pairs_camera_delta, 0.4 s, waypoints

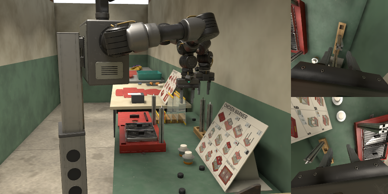R 219 22 1433, 0 98 20, -100 2 -9, 45. L 344 -27 1605, 0 98 20, 100 -1 9, 45. Base. Camera 566, 0 -98 -20

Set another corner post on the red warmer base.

R: position x=+0 y=+0 z=+0 rotation rx=-0.1 ry=-0.1 rz=+0.0 | L: position x=-1 y=+78 z=+17 rotation rx=+0.0 ry=-0.5 rz=-0.3 | base forward=+0 left=+0 turn_left=+0.0
